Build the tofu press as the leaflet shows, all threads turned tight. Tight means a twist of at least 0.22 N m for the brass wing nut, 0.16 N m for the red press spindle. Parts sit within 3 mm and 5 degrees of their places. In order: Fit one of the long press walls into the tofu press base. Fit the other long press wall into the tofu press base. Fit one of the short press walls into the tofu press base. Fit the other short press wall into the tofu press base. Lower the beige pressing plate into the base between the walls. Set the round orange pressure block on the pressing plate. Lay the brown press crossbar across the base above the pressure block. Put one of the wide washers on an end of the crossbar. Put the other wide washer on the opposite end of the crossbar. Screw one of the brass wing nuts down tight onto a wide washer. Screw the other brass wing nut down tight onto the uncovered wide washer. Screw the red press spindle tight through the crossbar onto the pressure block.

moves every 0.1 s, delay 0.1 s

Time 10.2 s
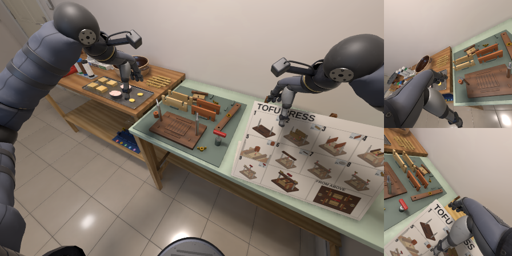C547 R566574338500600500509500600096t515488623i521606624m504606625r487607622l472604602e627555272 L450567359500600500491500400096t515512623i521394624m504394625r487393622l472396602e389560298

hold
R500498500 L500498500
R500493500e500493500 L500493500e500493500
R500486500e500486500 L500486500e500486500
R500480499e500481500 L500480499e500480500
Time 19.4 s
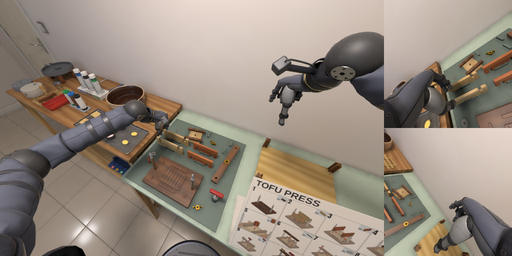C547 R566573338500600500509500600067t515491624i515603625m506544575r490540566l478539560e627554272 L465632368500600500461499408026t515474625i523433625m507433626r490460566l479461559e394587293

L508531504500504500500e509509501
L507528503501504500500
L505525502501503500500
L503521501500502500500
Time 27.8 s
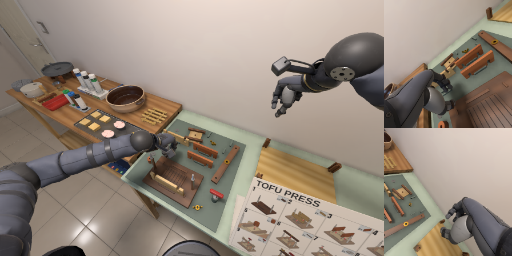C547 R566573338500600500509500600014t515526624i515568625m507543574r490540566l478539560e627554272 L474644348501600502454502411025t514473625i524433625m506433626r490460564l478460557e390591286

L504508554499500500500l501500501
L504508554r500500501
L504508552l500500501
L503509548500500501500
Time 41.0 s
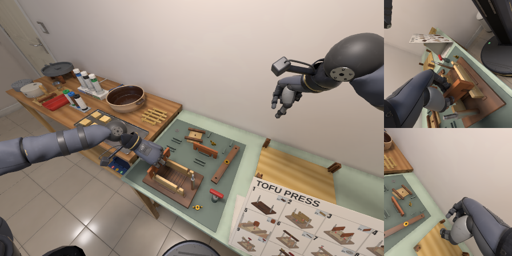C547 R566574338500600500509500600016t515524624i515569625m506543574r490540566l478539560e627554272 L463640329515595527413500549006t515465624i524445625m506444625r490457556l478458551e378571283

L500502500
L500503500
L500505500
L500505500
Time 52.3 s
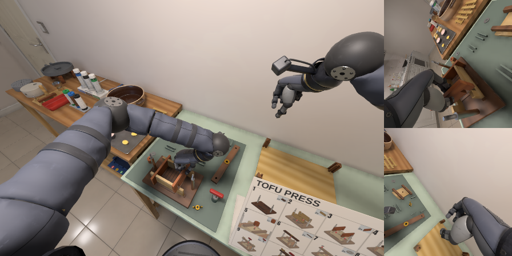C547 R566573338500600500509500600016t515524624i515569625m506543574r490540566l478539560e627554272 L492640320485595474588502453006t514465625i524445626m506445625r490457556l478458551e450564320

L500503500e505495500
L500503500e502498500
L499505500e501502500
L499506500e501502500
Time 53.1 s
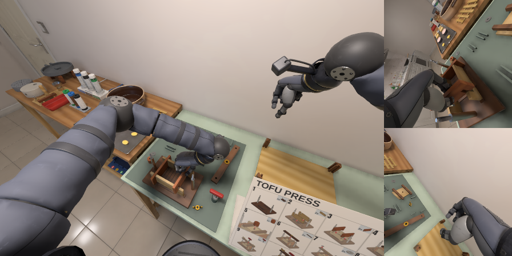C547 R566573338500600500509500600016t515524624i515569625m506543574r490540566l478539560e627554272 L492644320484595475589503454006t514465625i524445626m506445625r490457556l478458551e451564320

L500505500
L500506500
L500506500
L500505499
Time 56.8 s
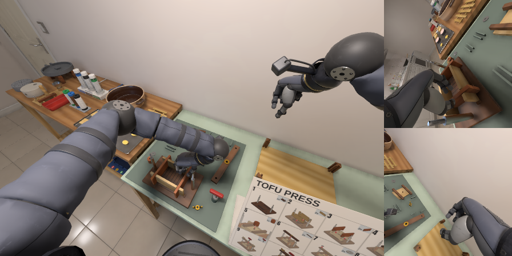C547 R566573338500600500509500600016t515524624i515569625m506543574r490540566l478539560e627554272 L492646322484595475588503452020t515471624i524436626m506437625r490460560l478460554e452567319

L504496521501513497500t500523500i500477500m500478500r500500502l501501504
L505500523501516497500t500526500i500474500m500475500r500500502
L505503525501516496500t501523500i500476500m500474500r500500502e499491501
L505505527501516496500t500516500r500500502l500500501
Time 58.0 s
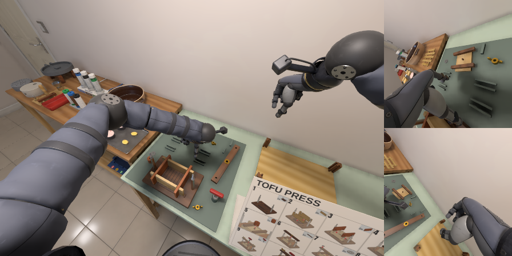C547 R566573338500600500509500600016t515524624i515569625m506543574r490540566l478539560e627554272 L499649357487599490538496408096t515510624i524399626m506397625r490460566l478461559e446562320

L505506529502516496500
L505506529501516496500
L505506529501516496500e497502499
L504506529502516496500e498503499
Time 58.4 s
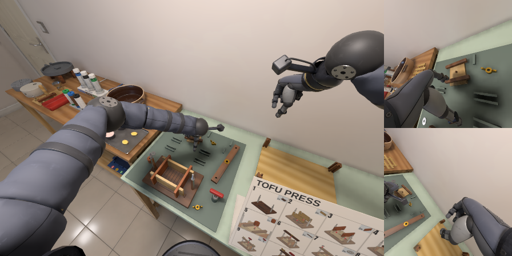C547 R566573338500600500509500600016t515524624i515569625m506543574r490540566l478539560e627554272 L501652370490599495514496401096t515510624i524399626m506397625r490460566l478461559e444564320

L505506529502516495500e498507499
L505507528501516495500e500509499
L505506527501515496500
L505505526501514496500
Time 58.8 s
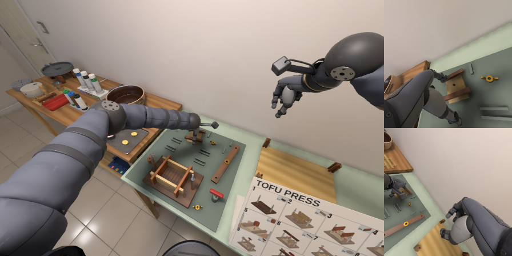C547 R566573338500600500509500600016t515524624i515569625m506543574r490540566l478539560e627554272 L503655383495600498490498401096t515510624i524399626m506397625r490460566l478461559e444567319

L504506523501513497500
L503507519501511497500
L502509512501506498500
L501511505501502499500
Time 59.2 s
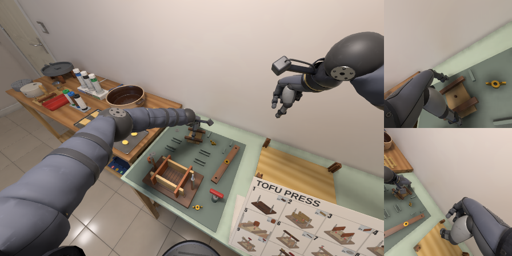C547 R566573338500600500509500600016t515524624i515569625m506543574r490540566l478539560e627554272 L504658392499600500473499404096t515510624i524399626m506397625r490460566l478461559e447572318

L500508500
hold
L500500500
hold
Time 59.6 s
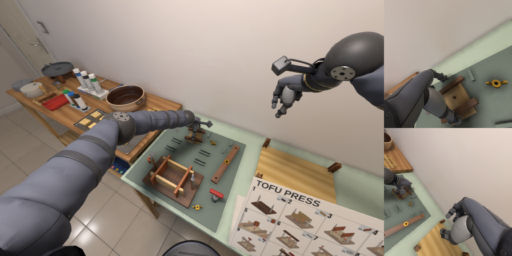C547 R566573338500600500509500600016t515524624i515569625m506543574r490540566l478539560e627554272 L505660393499600500472500404096t515510624i524399626m506397625r490460566l478461559e448575318

L500500500
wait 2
L499505500
L498511500t500494500i500501499m500505500
L499512499t500493500i500502499m500506500
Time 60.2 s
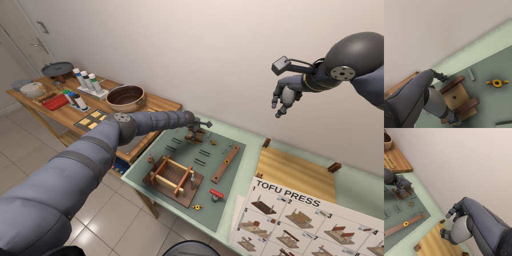C547 R566573338500600500509500600016t515524624i515569625m506543574r490540566l478539560e627554272 L504662393499600500472500404096t515510624i524399626m506397625r490460566l478461559e449576317

L500509500t500494500i500501499
L501505500t500494500m500506500
L500503499t500499501i500493498m500505500
Lm500505500
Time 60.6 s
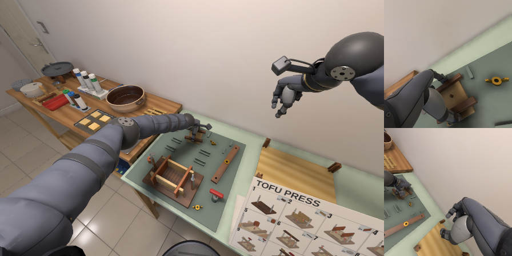C547 R566573338500600500509500600016t515524624i515569625m506543574r490540566l478539560e627554272 L504665393500600500472500404085t515504624i523403627m506404625r490460566l478461559e450579316

Lt500496500m500501500
Lt500489501i500499500m500503501r500500499
Lt500484501i500503501m500505500r500500497l501500497
Lt500483501i500505501m500509500
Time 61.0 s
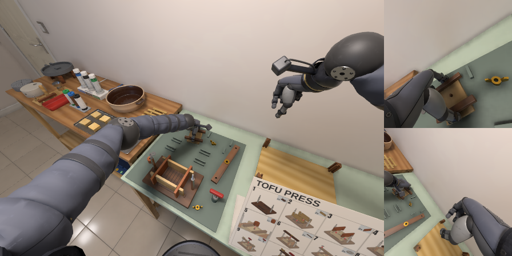C547 R566573338500600500509500600016t515524624i515569625m506543574r490540566l478539560e627554272 L504665393500600500472500404085t515501624i523399626m506404625r490460565l479461559e450579316

Lm500511500r500500497
L499498500r500500497l501500498
L498488495500498500500m500512500l501500498e491485505
L495477488500495500500r500500497l500500498
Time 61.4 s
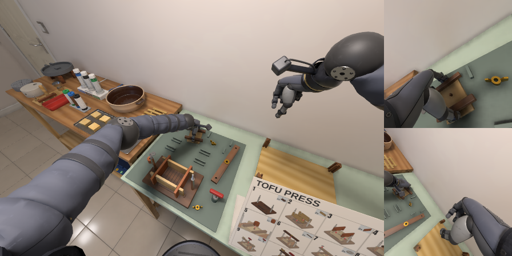C547 R566573338500600500509500600016t515524624i515569625m506543574r490540566l478539560e627554272 L504665392500600500472500404082t515500625i523401626m506404625r490460562l479461556e450579316

L489475474500486500500r500500497l500500498
L485478462500478500500
L483479457500474500500r500499498l500499498
L482479455500473500500e481483501
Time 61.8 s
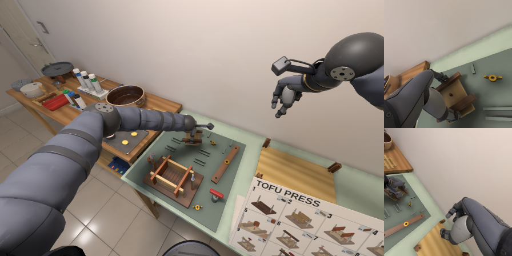C547 R566573338500600500509500600016t515524624i515569625m506543574r490540566l478539560e628554272 L499655380500600501496501400082t515500625i523401626m506404625r490460559l479461554e439568319

L481481454499473500500e484485500
L481482454499473500500t499486501r500499499l500499499e489490500
L481482453499473501500e490494499
L481482453499473501500e492495499
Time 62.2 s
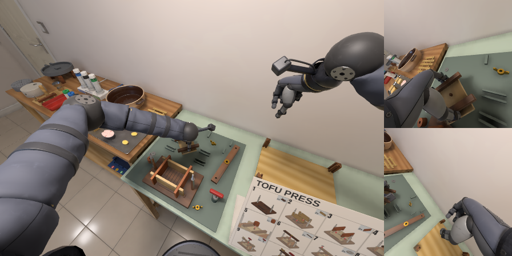C547 R566573338500600500509500600016t515524624i515569625m506543574r490540566l478539560e627554272 L490646358500600501540501408082t515500625i523402626m506404625r490459557l478459552e430562318

L481481453499473500500r499499499l500499499e494497499
L482482453498473500500e495499499
L483483455498472501500e496503499
L483487456498472501500r500499499e498506499
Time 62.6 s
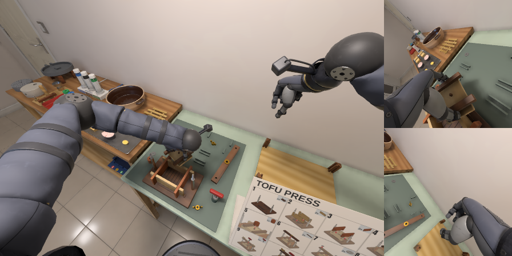C547 R566573338500600500509500600016t515524624i515569625m506543574r490540566l478539560e627554272 L484639341500600501569500427082t515500625i523402626m506404625r490458556l478458551e427561318

L485497461499477501500
L487508468499482500500
L492519480499489500500
L497523491
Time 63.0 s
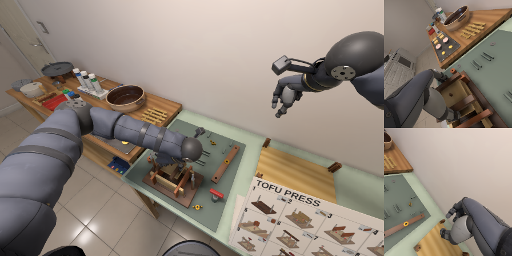C547 R566573338500600500509500600016t515524624i515569625m506543574r490540566l478539560e627554272 L478639326500600501588500452082t515500625i523402626m506404625r490457556l478458551e426565317

L500516497
L500506499
hold
hold
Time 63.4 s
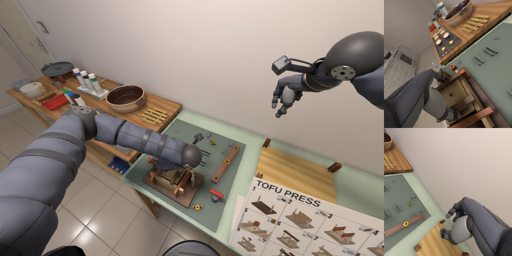C547 R566573338500600500509500600016t515524624i515569625m506543574r490540566l478539560e627554272 L477644324500600500588500453082t515500625i523402626m506404625r490457556l478458551e426570316

hold
hold
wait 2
L501499498501501499500
L502500498
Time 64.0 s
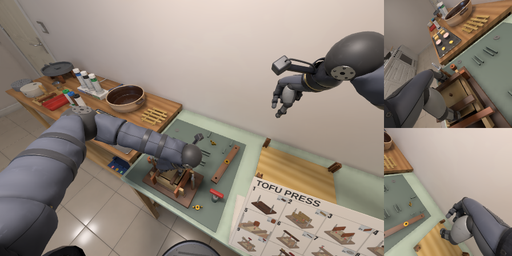C547 R566573338500600500509500600016t515524624i515569625m506543574r490540566l478539560e627554272 L477644324500600500588500453082t515500625i523402626m506404625r490457556l478458551e426570316

L501502498
L500503499
L500504500t498486501m501512500
L500505500
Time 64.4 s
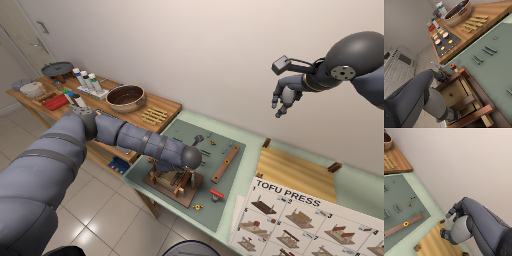C547 R566573338500600500509500600016t515524624i515569625m506543574r490540566l478539560e627554272 L478645324500600501588500453082t515500625i523402626m506404625r490457556l478458551e426570316

L500505500
L500505500
L500505500
L500504500t501486501
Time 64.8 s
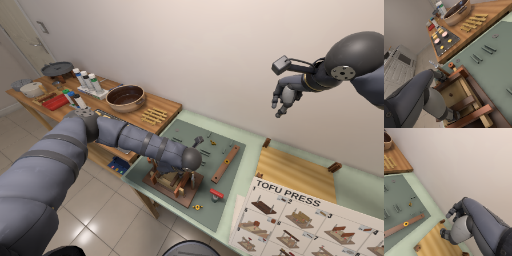C547 R566573338500600500509500600016t515524624i515569625m506543574r490540566l478539560e627554272 L478648324501600501588500452082t514500625i524402626m507404626r490457556l478458551e427572316

hold
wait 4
Lt500493500i500501500m500506500
Lt499500500i500501500m500501500
L500499499t500502500i500498500m500498500
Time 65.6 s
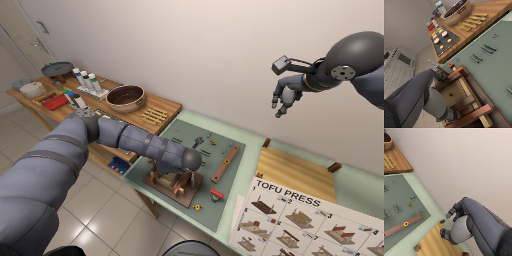C547 R566573338500600500509500600016t515524624i515569625m506543574r490540566l478539560e627554272 L478648324500600501588500452083t514500625i524402626m507404625r490457556l478458551e427572316

L500495500t500502500i500497499m500497500
L499482500t500503500i500496499m500496500e497487502
L498468501t501497500i500502500m500504500r500502510l501503509e494477503
L493460506500503500500t501489500i500507499m500512500
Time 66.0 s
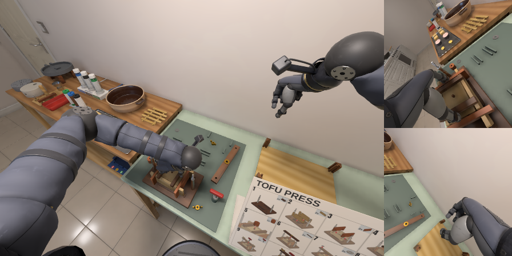C547 R566573338500600500509500600016t515524624i515569625m506543574r490540566l478539560e627554272 L478643324501600501588500452088t514504625i523401626m507400625r490458556l478458551e426570316

L488461510500507500500t501489500e482467499
L485472512500515500500t500490500m500512500r500500503e479461497
L484483513500523500500t500490500i500507499m500512500e475468493
L483490513500527500500t500490500i500511500m500511500e468476488
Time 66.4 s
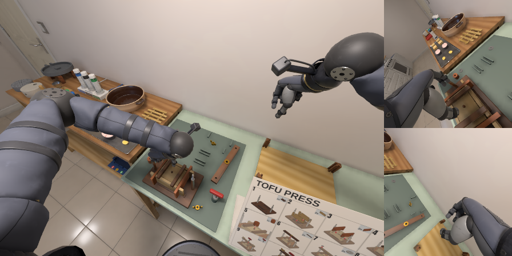C547 R566574338500600500509500600016t515524624i515569625m506543574r490540566l478539560e627554272 L473630328501600501579500439065t515492625i523408626m507415626r490460566l479461560e419556316

L482493514500529500500t500497500i500511500m500505500e462488482
L480495516500529501500t500498500i500510500m500503500
L478496518500528501500t500498500i500504500
L478496518500528500500t500497499m500503499
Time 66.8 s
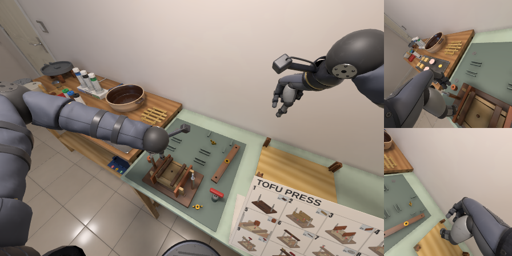C547 R566572338500600500509500600016t515524624i515569625m506543574r490540566l478539560e627554272 L465625335500600500547500412048t515485625i523422626m507423626r490460566l479461560e404548309

L478498517500528500500t501485498i500506499m499508498r500500498l500500498e460493469
L478498517501528500500t500497500i500503500m500502500r500501500l500500499e464493468
L479500516501528500500t500502501i500501500m500498501r500500501l501500500e468498468
L481503514500529500500t499507501r500500501l500500501e473503470
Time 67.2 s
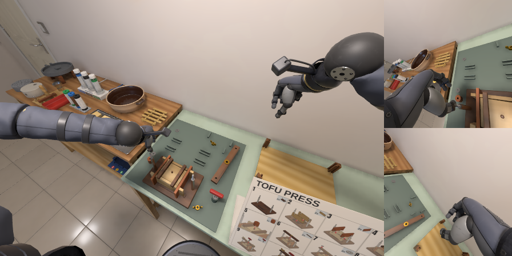C547 R566574338500600500509500600016t515524624i515569625m506543574r490540566l478539560e627554272 L454626343500600500502500400038t515479624i523425625m506426625r490460566l479461559e384546293

L483506514500528500500m500497500e478508474
L484514514500523500500e486511483
L484524513500517500500e493512492
L489537509500509500500e500515502
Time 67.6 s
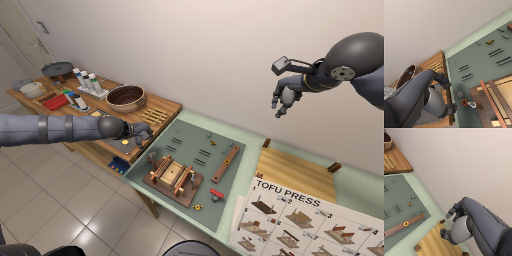C547 R566573338500600500509500600016t515524624i515569625m506543574r490540566l478539560e628554272 L448630348500600500470500405044t515483625i523424625m506424625r490460566l478461560e378549286

Re501500500 L495547505e507520510
L499550501e509525511
L500546500501500500500e509524510
L500539499e508523507
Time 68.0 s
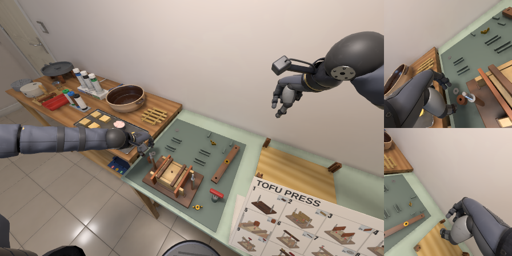C547 R566573338500600500509500600016t515524624i515569625m506543574r490540566l478539560e627554271 L445650350500600499465499406044t515483625i523424625m506424625r490460566l478461560e380557288

L500530499e507520505
L500516499500500500500
hold
hold
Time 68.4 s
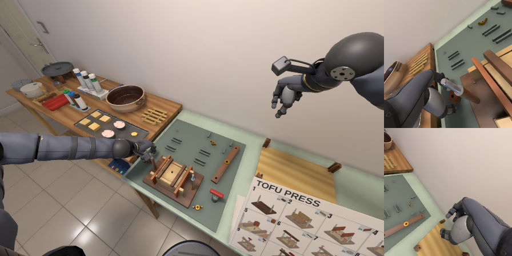C547 R566573338500600500509500600016t515524624i515569625m506543574r490540566l478539560e628554271 L445660350500600500465500406044t515483625i523424625m506424625r490460566l478461560e383564291

L500500500
L500500500
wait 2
L500506500
L499512500t500494500i500504500m500504500
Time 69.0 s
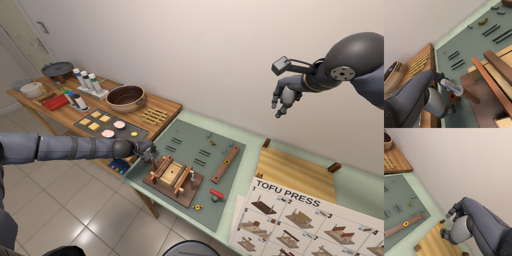C547 R566573338500600500509500600016t515524624i515569625m506543574r490540566l478539560e628554271 L445661350500600500465500406044t515483625i523424625m506424625r490460566l478461560e383564291

L499513500t500493500i500505500m500505500
L499511500i500505500m500505500
Lt500494500i500505500m500505500
L500502500t500495500i500505500m500505500
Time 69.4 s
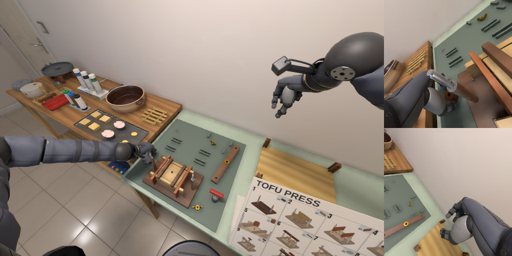C547 R566573338500600500509500600016t515524624i515569625m506543574r490540566l478539560e628554271 L445666350500600500465500406033t515476625i523429625m506429625r490460566l478461560e384568291

Lt500495500i500505500m500505500
Lt500495500i500505500m500505500
Lt500500499i500501500m500505500
Lt500496499i500502500m500501500
